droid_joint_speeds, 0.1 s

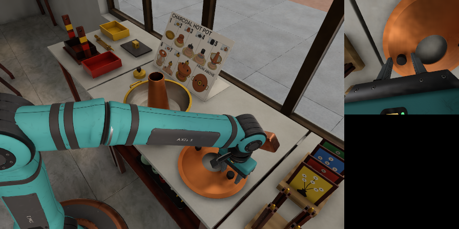R joints 34 6 105 0 69 -27, 592 -360 846, 0 0 -100, 12 99 0, 49. Camera 176 -476 1545, 51 47 -72, 68 -74 -1

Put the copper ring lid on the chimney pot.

[-0.03, 0.02, -0.03, -0.09, 0.05, 0.06, 0.90]
